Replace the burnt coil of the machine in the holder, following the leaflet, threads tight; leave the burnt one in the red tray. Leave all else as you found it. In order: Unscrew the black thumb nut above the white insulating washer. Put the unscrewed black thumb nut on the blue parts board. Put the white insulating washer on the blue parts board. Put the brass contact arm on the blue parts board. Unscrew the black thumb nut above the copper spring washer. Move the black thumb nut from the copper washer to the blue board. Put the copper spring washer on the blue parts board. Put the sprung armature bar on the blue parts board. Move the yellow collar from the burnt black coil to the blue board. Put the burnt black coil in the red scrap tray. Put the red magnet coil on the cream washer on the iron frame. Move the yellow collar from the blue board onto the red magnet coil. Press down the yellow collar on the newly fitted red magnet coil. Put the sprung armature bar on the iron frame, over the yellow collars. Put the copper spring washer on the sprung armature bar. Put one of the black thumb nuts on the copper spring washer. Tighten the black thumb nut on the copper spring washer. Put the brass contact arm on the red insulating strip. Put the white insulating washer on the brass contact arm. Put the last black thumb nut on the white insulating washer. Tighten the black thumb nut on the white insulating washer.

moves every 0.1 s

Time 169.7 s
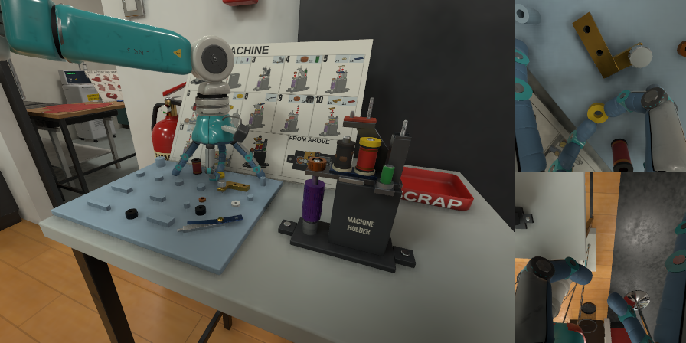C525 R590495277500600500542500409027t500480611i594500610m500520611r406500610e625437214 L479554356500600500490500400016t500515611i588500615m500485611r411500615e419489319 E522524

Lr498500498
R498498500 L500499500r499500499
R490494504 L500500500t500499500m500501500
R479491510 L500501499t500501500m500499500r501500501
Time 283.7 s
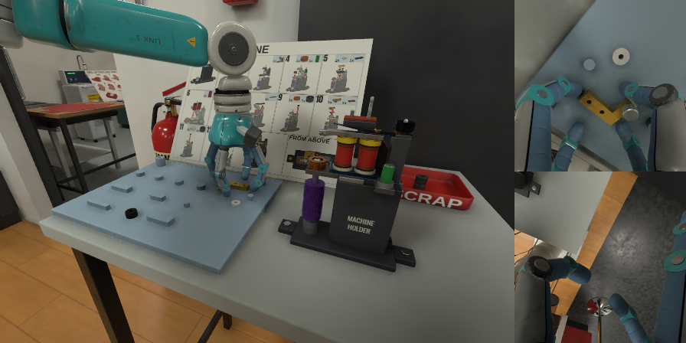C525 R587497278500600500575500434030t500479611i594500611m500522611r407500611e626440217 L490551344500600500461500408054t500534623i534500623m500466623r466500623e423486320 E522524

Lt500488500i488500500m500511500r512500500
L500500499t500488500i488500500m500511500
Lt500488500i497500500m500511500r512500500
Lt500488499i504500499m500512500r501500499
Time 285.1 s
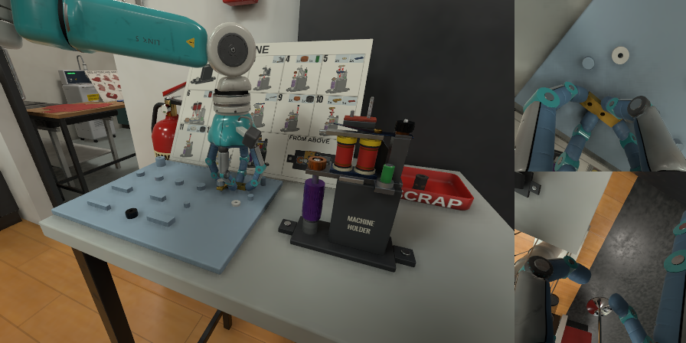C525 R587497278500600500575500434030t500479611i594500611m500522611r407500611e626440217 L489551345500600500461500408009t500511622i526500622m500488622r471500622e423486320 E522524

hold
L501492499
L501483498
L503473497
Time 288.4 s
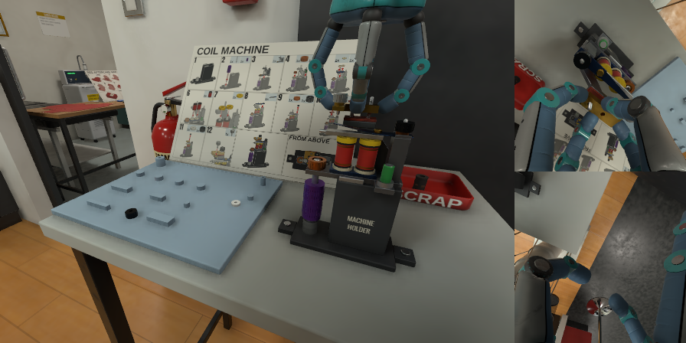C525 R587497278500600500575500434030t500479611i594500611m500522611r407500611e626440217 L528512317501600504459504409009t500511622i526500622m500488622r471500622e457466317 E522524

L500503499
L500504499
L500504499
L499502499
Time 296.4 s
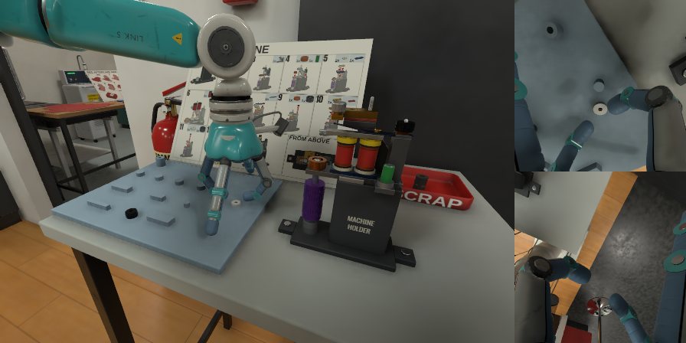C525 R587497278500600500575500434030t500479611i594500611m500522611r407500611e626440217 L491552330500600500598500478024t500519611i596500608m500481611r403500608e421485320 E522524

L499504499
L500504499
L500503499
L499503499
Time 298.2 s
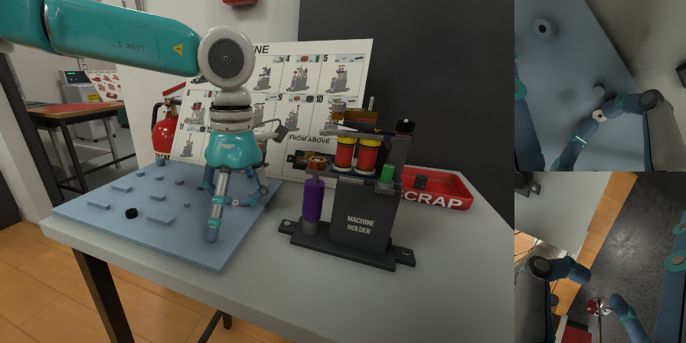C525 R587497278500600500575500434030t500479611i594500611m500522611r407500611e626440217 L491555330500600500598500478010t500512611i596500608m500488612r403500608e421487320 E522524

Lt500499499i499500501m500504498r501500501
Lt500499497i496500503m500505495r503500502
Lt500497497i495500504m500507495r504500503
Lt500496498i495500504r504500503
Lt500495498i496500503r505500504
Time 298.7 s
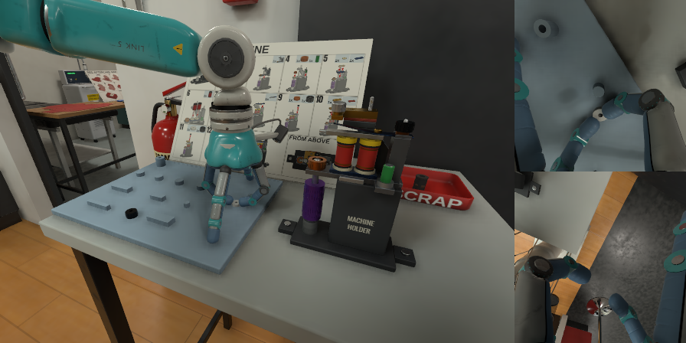C525 R587497278500600500575500434030t500479611i594500611m500522611r407500611e626440217 L491555330500600500598500478009t500512610i592500612m500489611r408500612e421487320 E522524

Li495500504m500508496r505500504
Lt500494497i495500504m500509495r505500504
L499498500i495500504m500510494r506500504
L499491500t500493495i494500504
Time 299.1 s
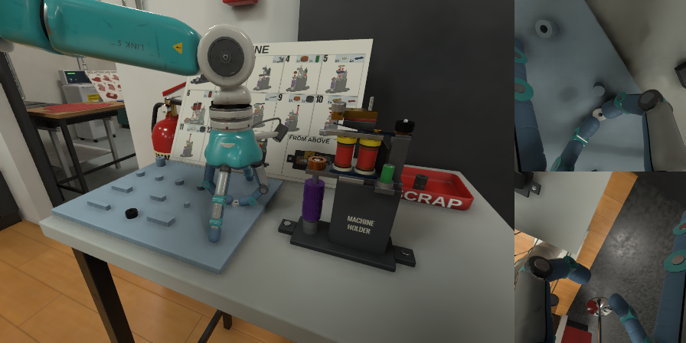C525 R587497278500600500575500434030t500479611i594500611m500522611r407500611e626440217 L490554330500600500598500478008t500512611i590500614m500489611r412500615e421487320 E522524

L500481499m500511492r506500504
L501471499t500492494i494500504r506500503
L504462498i494500503r506500503
L508454496i494500503r506500503
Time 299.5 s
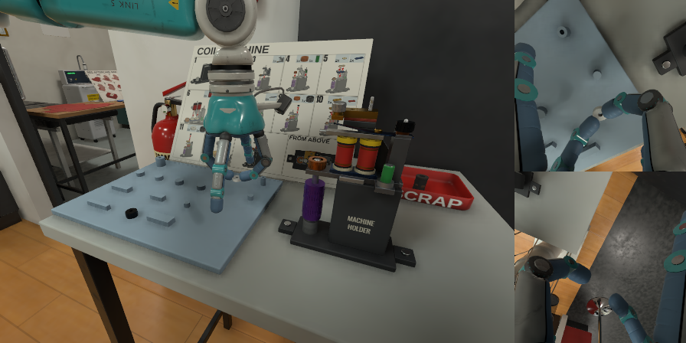C525 R587497278500600500575500434030t500479611i594500611m500522611r407500611e626440217 L491543330500600500598500478008t500511611i583500618m500489611r419500619e421481320 E522524

L514449494500505500500i495500503m500512492r505500503
L522447491500517500500i495500503r504500502
L528450489500530500500
L530459488500542500500
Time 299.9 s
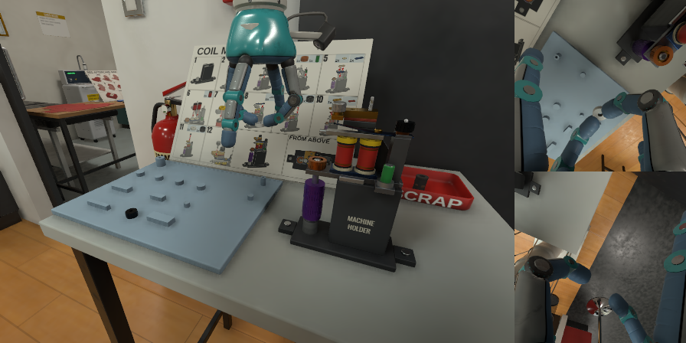C525 R587497278501600500575500434030t500479611i594500611m500522611r407500611e626440217 L502519326500600500585500448008t500511611i577500622m500489612r424500622e429470321 E522524

L530468488500549500500
L530474488500553499500
L531479487500553499500t500493495m500511492
L534482486501553499500i500500499
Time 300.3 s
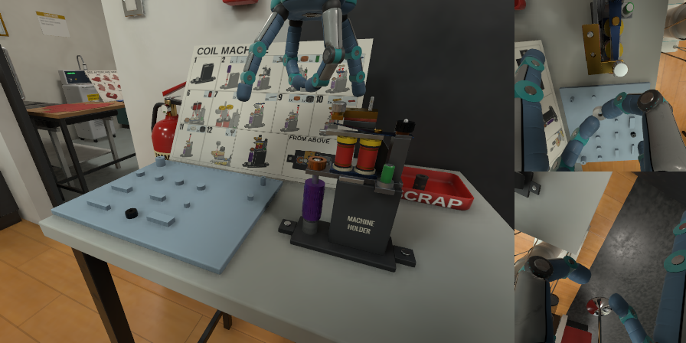C525 R587497278501600500575500434030t500479611i594500611m500522611r407500611e626440217 L516509321500600500522499403008t500511611i576500622m500489612r424500622e443466320 E522524

L536485486501550499500
L534491486501542500500
L530498488500533500500m500510493
L518506492500520500500
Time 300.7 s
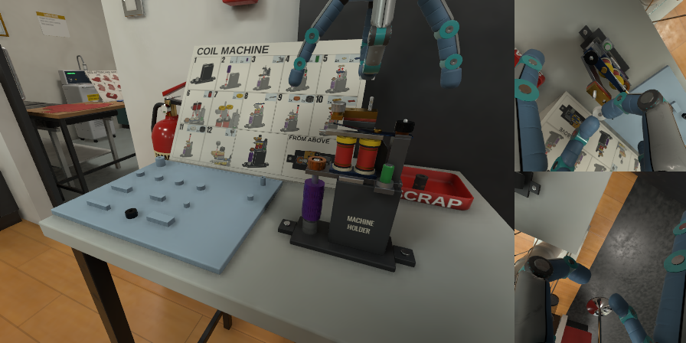C525 R587497278500600500575500434030t500479611i594500611m500522611r407500611e626440217 L530506316500600500466500406008t500511611i576500621m500489612r425500622e458465317 E522524

L508510496500509499500
L502507498500503499500
L500501499
hold
hold
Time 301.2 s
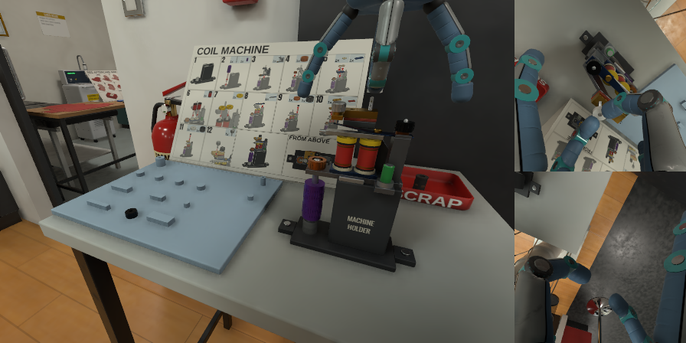C525 R587497278500600500575500434030t500479611i594500611m500522611r407500611e626440217 L531509315500600500461500408008t500511611i576500621m500489612r424500622e460466316 E522524

L499499500
hold
L499501500
L499502500
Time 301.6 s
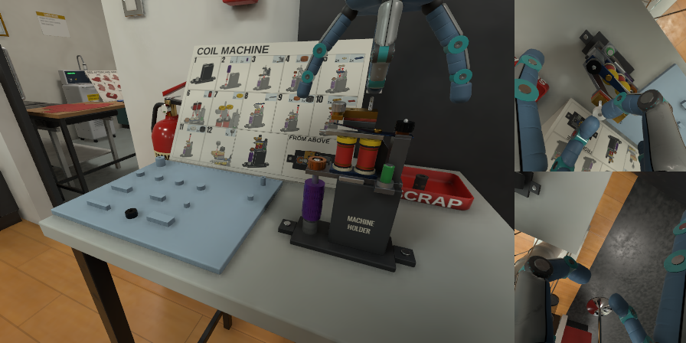C525 R587497278500600500575500434030t500479611i594500611m500522611r407500611e626440217 L531509316500600500461500408008t500511611i576500621m500489612r425500622e460467316 E522524

L499503500
L500503499
L500504499
L499504499
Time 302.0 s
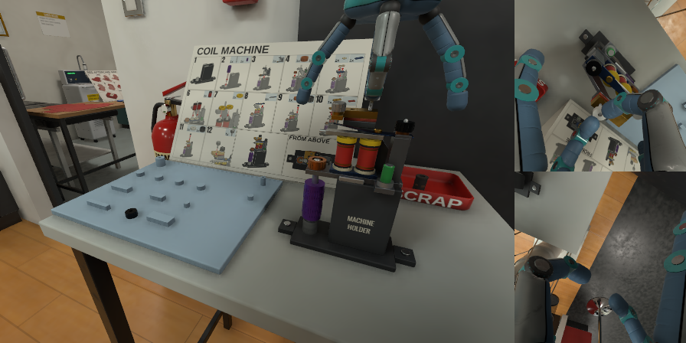C525 R587497278500600500575500434030t500479611i594500611m500522611r407500611e626440217 L531512316500600500461500408008t500511611i576500621m500489612r424500622e460468316 E522524

L499504499
L500503499
L500503499
L500503499
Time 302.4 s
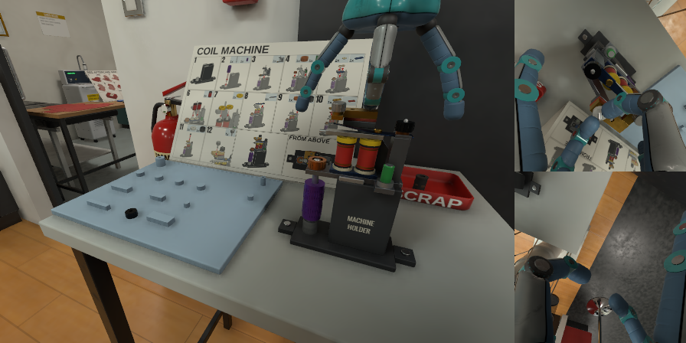C525 R587497278500600500575500434030t500479611i594500611m500522611r407500611e626440217 L531514316500600500461500408008t500511611i576500621m500489612r424500622e460469316 E522524

L500503499
hold
L500498499
hold
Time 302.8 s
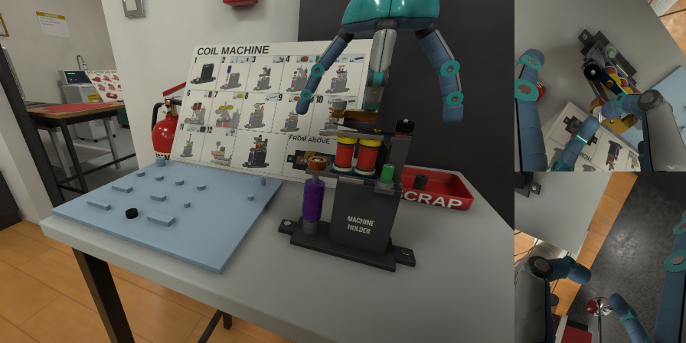C525 R587497278500600500575500434030t500479611i594500611m500522611r407500611e626440217 L531514316500600500461500408008t500511611i576500621m500489612r424500622e460469317 E522524

Li499500501m500511492
L499499499
hold
hold
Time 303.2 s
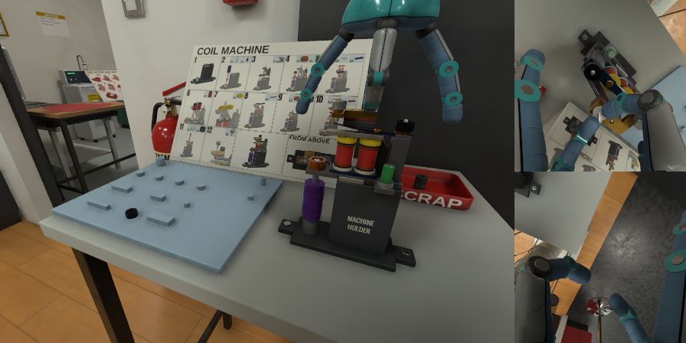C525 R587497278500600500575500434030t500479611i594500611m500522611r407500611e626440217 L531514316500600500461500408008t500511611i575500622m500489612r424500622e460469317 E522524

Lt500496497m500507496
Lt500499499m500501499
Lt500501500m500499500
Lt500503500m500497500
Lt500504500m500496500
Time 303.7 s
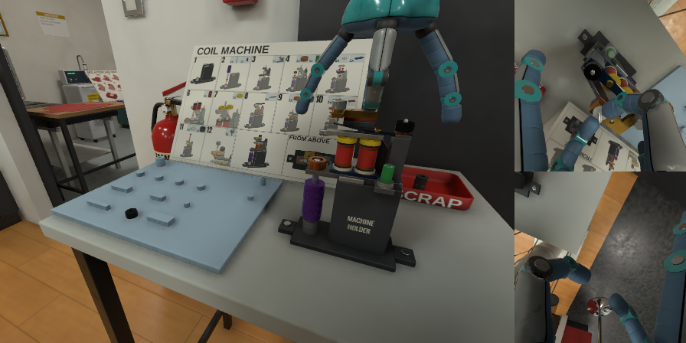C525 R587497278500600500575500434030t500479611i594500611m500522611r407500611e626440217 L531514316500600500461500408010t500512611i575500622m500489611r425500622e460469317 E522524

Lt500507500i504500498m500493500r496500498
Lt500505500i512500494m500494500r489500494
Li512500494r488500493
Li511500493r489500493
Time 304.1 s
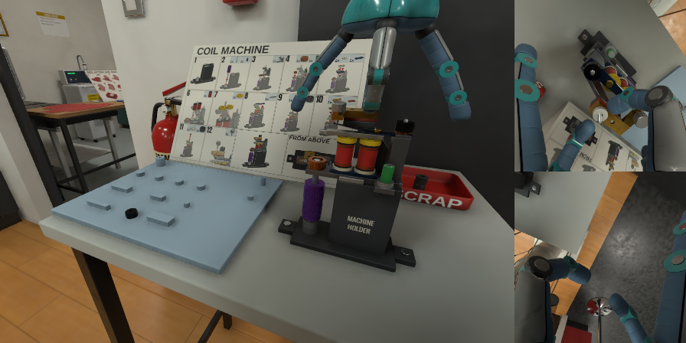C525 R587497278500600500575500434030t500479611i594500611m500522611r407500611e626440217 L531514316500600500461500408023t500519611i585500618m500482611r416500618e460469317 E522524

Li508500494r490500493
hold
Li505500496r494500496
L500495499r496500497
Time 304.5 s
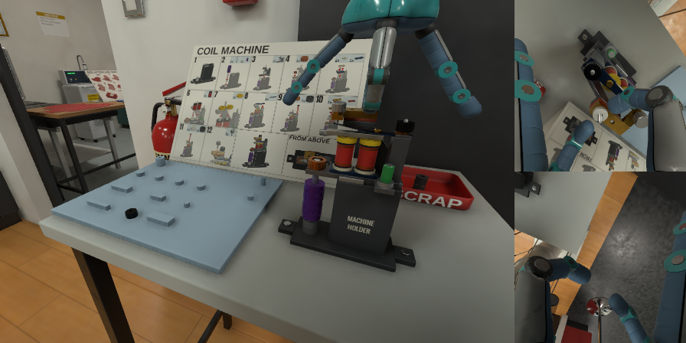C525 R587497278500600500575500434030t500479611i594500611m500522611r407500611e626440217 L531514316500600500461500408024t500519611i590500614m500481611r406500611e460469317 E522524

L500487499i504500497
L496481500r499500499
L487483501i503500497
L482488500i503500497
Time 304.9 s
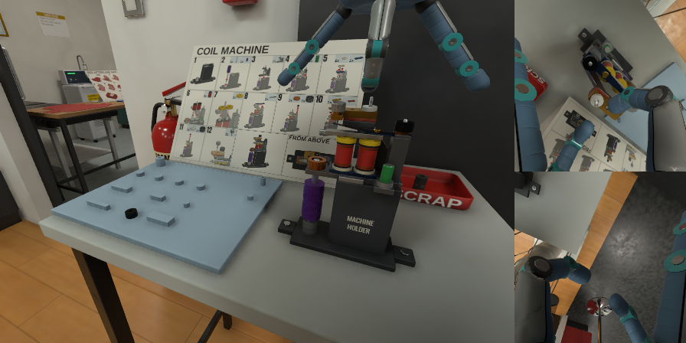C525 R587497278500600500575500434030t500479611i594500611m500522611r407500611e626440217 L530509316500600500461500408024t500519611i592500612m500481611r405500610e458466317 E522524

Li503500497r498500498
L497498499
L500499499i503500497
hold
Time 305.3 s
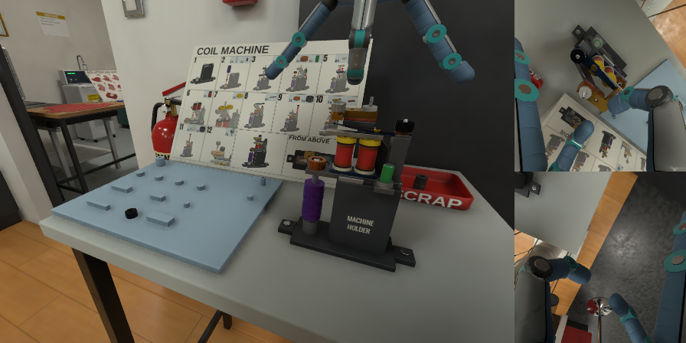C525 R587497278500600500575500434030t500479611i594500611m500522611r407500611e626440217 L526507316500600500461500408024t500519611i592500612m500481611r405500610e455466318 E522524

Lt500501501m500499501
Lt500510508i499500501m500490508r503500503
Lt500528514i491500506m500471514r511500508
Lt500544512i485500509m500459512r519500512
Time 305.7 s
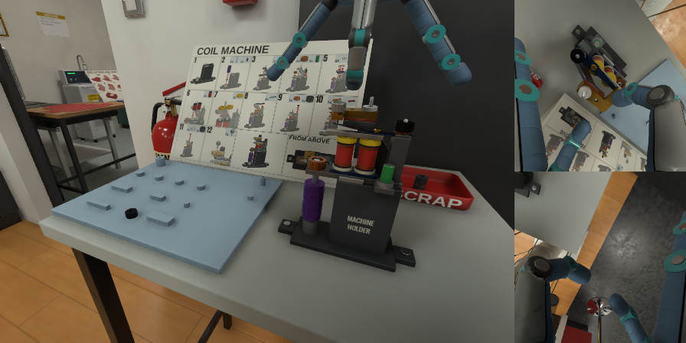C525 R587497278500600500575500434030t500479611i594500611m500522611r407500611e626440217 L526507316500600500461500408045t500530620i589500615m500472620r409500613e455466318 E522524

Lt500540504i484500508m500456504r518500510
Lt500528498i489500505m500470498r511500505
Lr503500500
Lr499500498
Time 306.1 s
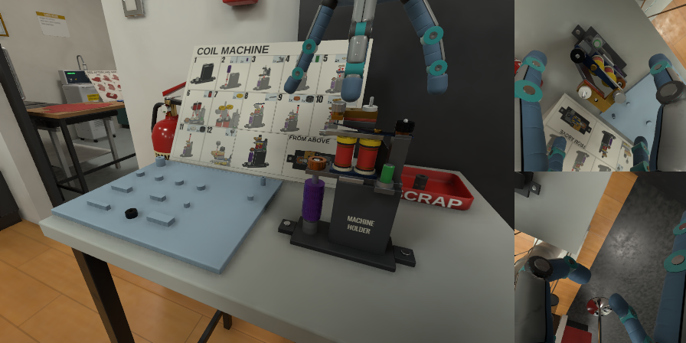C525 R587497278500600500575500434030t500479611i594500611m500522611r407500611e626440217 L526507316500600500461500408126t500571624i574500623m500429624r430500626e455466318 E522524

Lr497500497
L496496500500498500500t500493499i493500500m500506499r503500497
L488489500500493500500t500488500i488500501m500512500r509500498
L479486501500487500500t500489500i488500500m500511500r508500498
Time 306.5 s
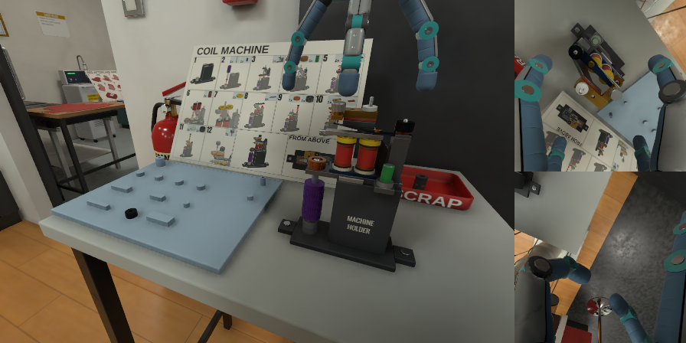C525 R587497278500600500575500434030t500479611i594500611m500522611r407500611e626440217 L524505316500600500466500406118t500566623i567500624m500434624r435500624e453465318 E522524

L472491502500483500500t500491500i489500500m500511500r509500499
L468497502500480501500t500493499i490500499m500511499r510500499
L468501502500478501500t500494500i490500500m500511500r511500500
L469503502500476500500t500495500i489500500m500512500r511500500
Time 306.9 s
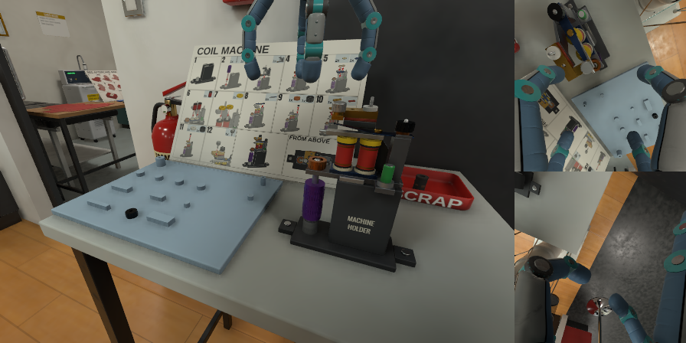C525 R587497278500600500575500434030t500479611i594500611m500522611r407500611e626440217 L511504317500600500495500400094t500556623i553500623m500448623r447500623e441464320 E522524

L469504502500474500500t500494500i488500500m500512500r512500500
L469505502500473501500t500493500i489500500m500512500r511500500
L469506502500472501500t500492500i488500500m500512500r512500500
L469507502499471500500t500491500i488500500m500512500r512500500
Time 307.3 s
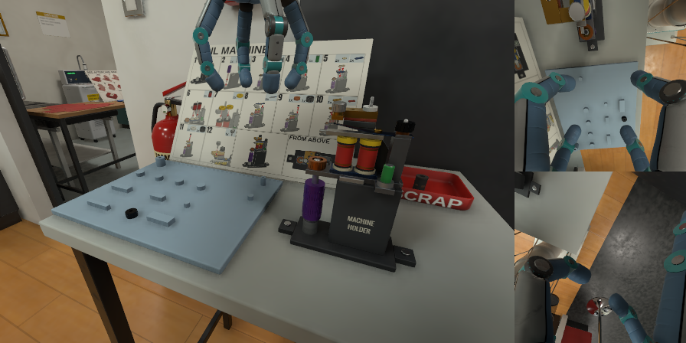C525 R587497278500600500575500434030t500479611i594500611m500522611r407500611e626440217 L497507319500600500535500406073t500548623i541500623m500461623r460500623e427464320 E522524

L469508502499469500500t500492500i488500500m500512500r512500500
L470509501500468500500t500489500i487500500m500512500r513500500
L471510501500469500500t500488500i487500500m500512500r513500500
L471511502500469501500t500488500i492500500m500506500r508500500
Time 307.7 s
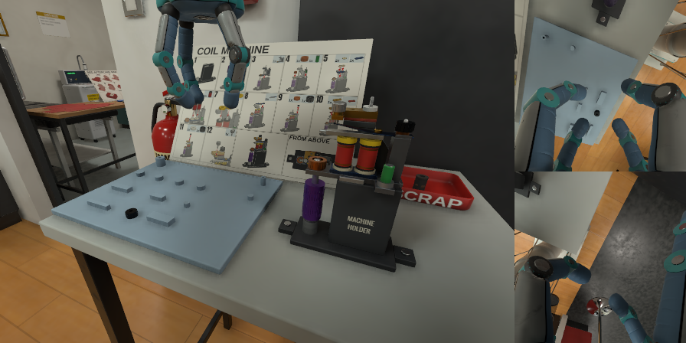C525 R587497278500600500575500434030t500479611i594500611m500522611r407500611e626440217 L484511320501600500574500433047t500535623i526500624m500475623r474500624e413466318 E522524

L471512502500469501500t500487500i494500500m500506500r506500500
L471513502500468500500t500488500i496500500r504500500
L472514502500469500500t500497499i492500498m500508498r508500498
L473515502500470500500t500498500i498500500m500502500r502500500e475501488
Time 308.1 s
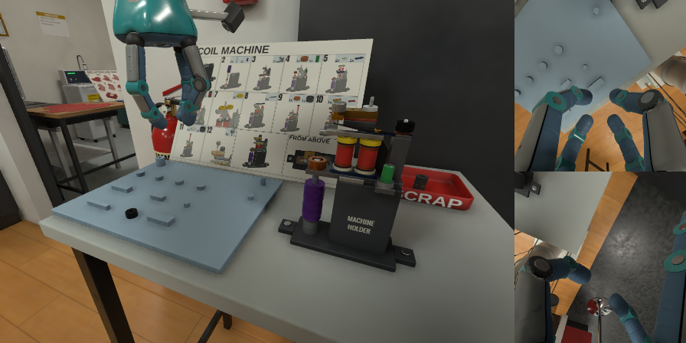C525 R587497278500600500575500434030t500479611i594500611m500522611r407500611e626440217 L472517321500600500596500474028t500522623i519500623m500481623r481500623e400467313 E522524

L474516501500471500500t500497499i496500498m500504498r504500498e475500487
L474518501499472500500t500492497i492500496m500508496r508500496e478501487
L476520502499473501500t500499500i501500500m500499500r499500500
L478521502500475501500t500500501i504500502m500496502r496500502
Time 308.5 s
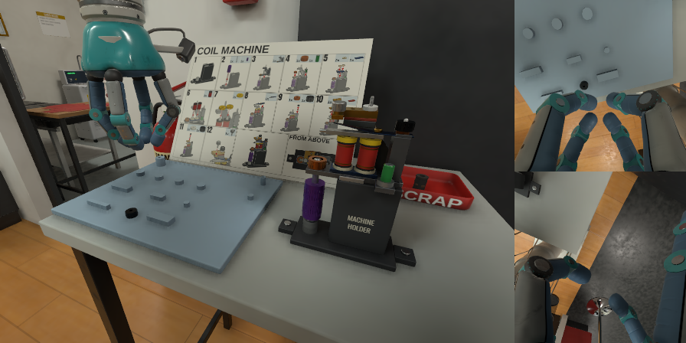C525 R587497278500600500575500434030t500479611i594500611m500522611r407500611e626440217 L461526322500600500599500516017t500518621i514500621m500487621r487500621e390467308 E522524

L480523501500477500500
L483525500500479500500i503500501r497500501
L487527500500481500500
L491526500500485500500
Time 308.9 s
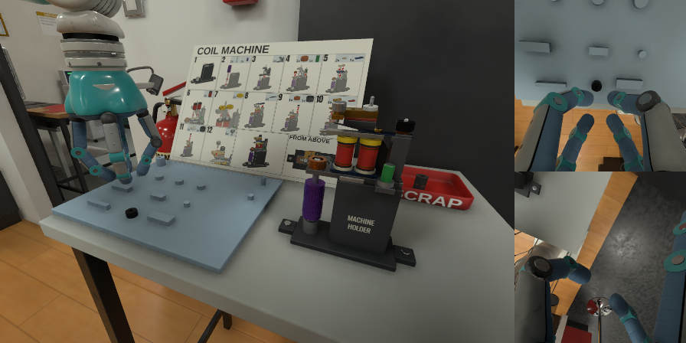C525 R587497278500600500575500434030t500479611i594500611m500522611r407500611e626440217 L453537322500600500588500547025t500519623i519500623m500481623r481500623e385471305 E522524

L496522500500491500500
L499516500501496500500
L499508499
hold
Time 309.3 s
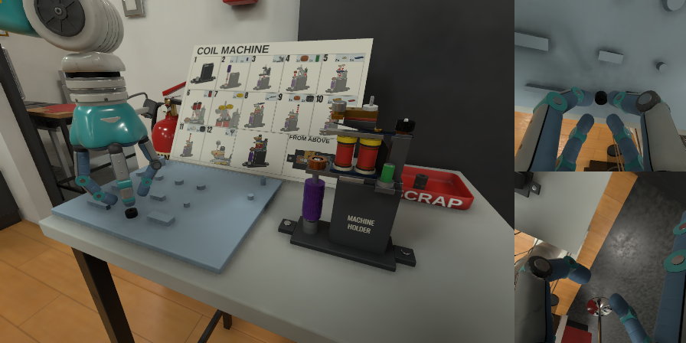C525 R587497278500600500575500434030t500479611i594500611m500522611r407500611e626440217 L452545322500600500584500555025t500519623i519500623m500481623r481500623e385474305 E522524

L500499499500500500500
hold
hold
L500499498
L500500497
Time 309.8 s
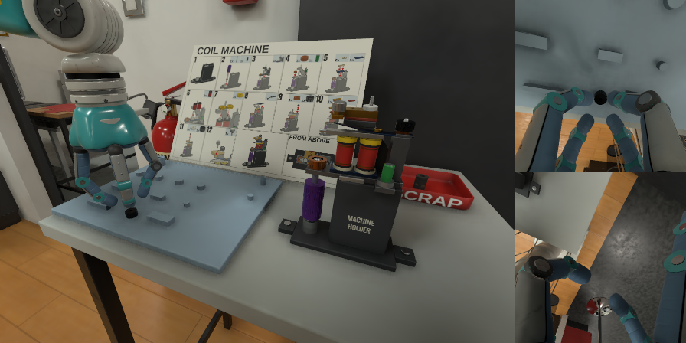C525 R587497278500600500575500434030t500479611i594500611m500522611r407500611e626440217 L452545322500600500584500555025t500519623i519500623m500481623r481500623e385474305 E522524

L500502498
L500504499
L500504500
L500504499
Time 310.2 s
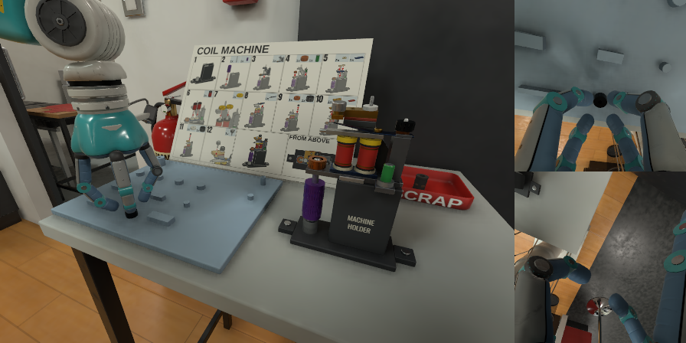C525 R587497278500600500575500434030t500479611i594500611m500522611r407500611e626440217 L452547322500600500584500555025t500519623i519500623m500481623r481500623e385475305 E522524

L500503499
L500503499
L500504500
L500504499
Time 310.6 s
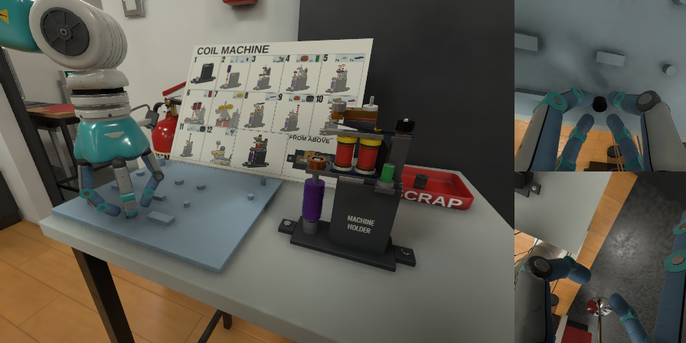C525 R587497278500600500575500434030t500479611i594500611m500522611r407500611e626440217 L452549322500600500584500555025t500519623i519500623m500481623r481500623e385477305 E522524

L499504499
L499504499
L500504499
L500503500
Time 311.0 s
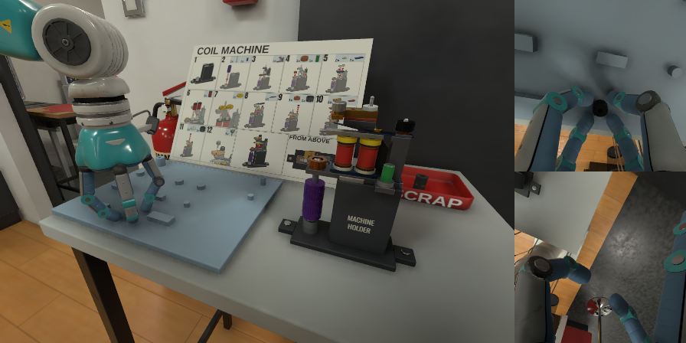C525 R587497278500600500575500434030t500479611i594500611m500522611r407500611e626440217 L452551322500600500584500555025t500519623i519500623m500481623r481500623e385478305 E522524

L500499499
hold
L500499500
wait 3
Lt500497500i497500500m500503500r503500500
Lt500495500i495500500m500505500r505500500
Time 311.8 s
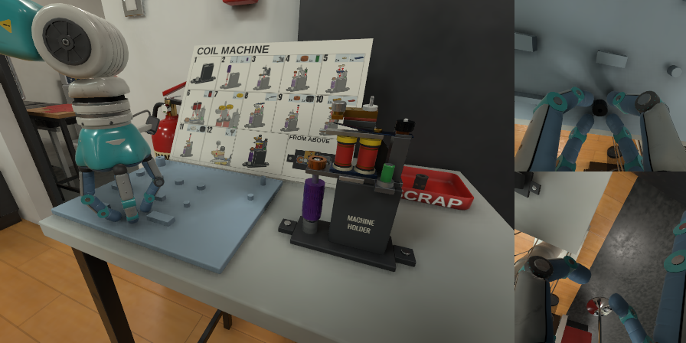C525 R587497278500600500575500434030t500479611i594500611m500522611r407500611e626440217 L452551322500600500584500555023t500518623i518500623m500481623r482500623e385478305 E522524

Lt500495500r505500500
Lt500495500i495500500m500506500r505500500
Lt500499499i498500499m500504498r502500499
Lt500495498i493500497m500509496r507500497
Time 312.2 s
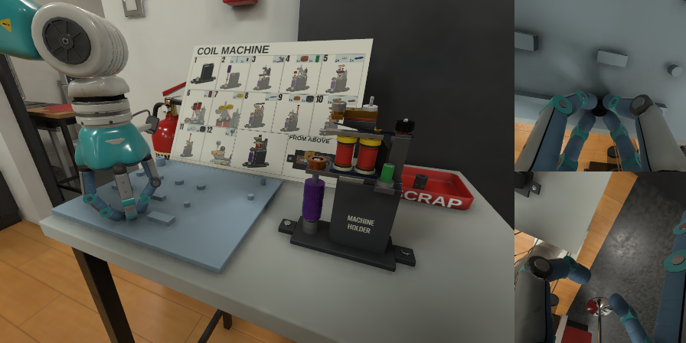C525 R587497278500600500575500434030t500479611i594500611m500522611r407500611e626440217 L452551322500600500584500555015t500513623i514500623m500485623r487500623e385478305 E522524

Lt500492496i488500494m500514493r512500494
Lt500491496i487500493m500514493r513500493
Li488500494m500512494
hold
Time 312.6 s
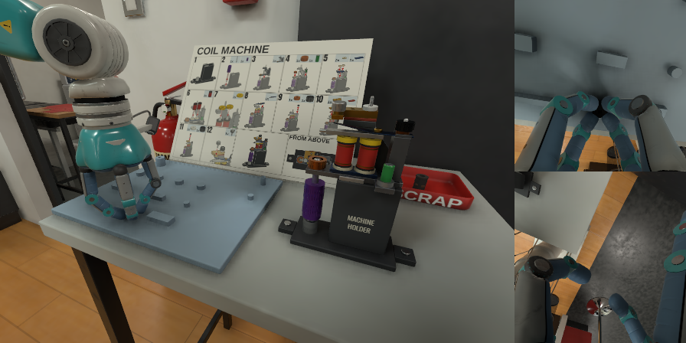C525 R587497278500600500575500434030t500479611i594500611m500522611r407500611e626440217 L452551322500600500584500555010t500511622i512500622m500488622r488500622e385478305 E522524

hold
L500491500
L500482500500499500500
L504473499500494500500
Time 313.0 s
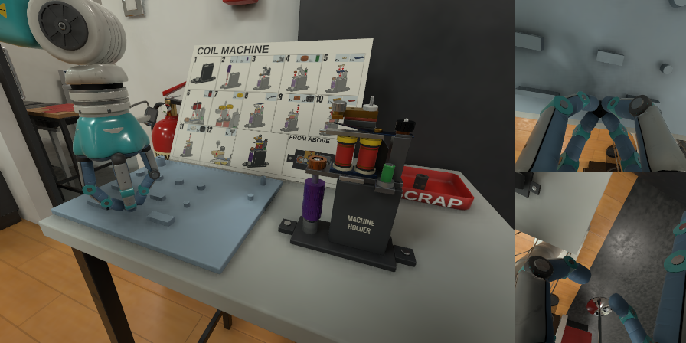C525 R587497278500600500575500434030t500479611i594500611m500522611r407500611e626440217 L452547322500600500583500556010t500511622i512500622m500488622r488500622e385476305 E522524

L510467498500488500500
L522462497500481500500
L533461496499474501500
L542461496499467501500
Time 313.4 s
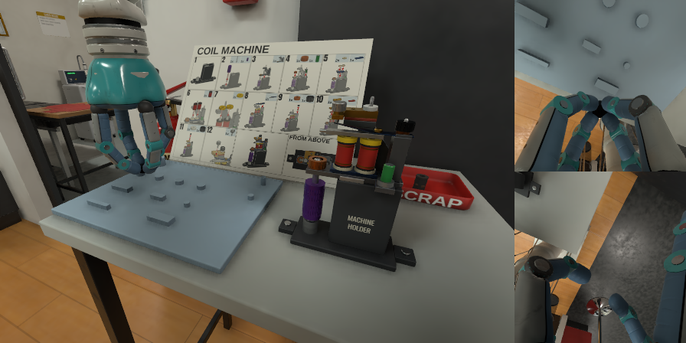C525 R587497278501600500575500434030t500479611i594500611m500522611r407500611e626440217 L461533321500600500565500576010t500511622i512500622m500488622r488500622e391472309 E522524

L548462496500462500500
L552464495500457500500e549485520
L553466494499454501500e553482517
L554469494499453501500e556484513
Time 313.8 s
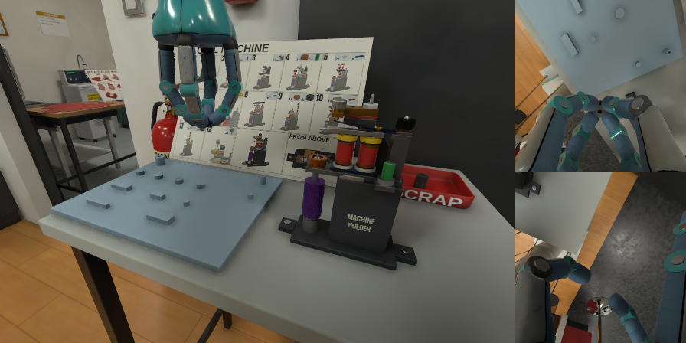C525 R587496279501600500575500434030t500479611i594500611m500522611r407500611e626440217 L487515319500600499499501600010t500511622i512500622m500488622r488500622e412466318 E522524

L556472494500453500500e557484508
L557475494500455500500e558485503
L557476494500457501500e558485498
L555480494500462501500e556487494
